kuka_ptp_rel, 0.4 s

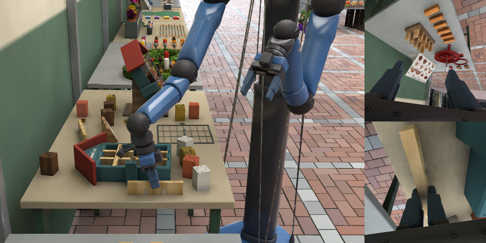R joints 2 38 40 13 -85 -123, 605 -182 44, -12 22 -97, -87 -50 0, 13. L joints -10 18 135 0 -109 0, 554 132 406, 69 -12 -71, 17 99 0, 72. Torso joints 805. Base. Camera 1761 509 797, -83 -43 -36, -46 89 2

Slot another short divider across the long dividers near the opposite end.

R: PTP_REL {A1 0.04, A2 -0.34, A3 1.52, A4 0.09, A5 -1.26, A6 0.19}
R: GRIP(0.0)
L: PTP_REL {A1 -0.07, A2 0.00, A3 0.07, A4 -0.06, A5 -0.06, A6 0.02}
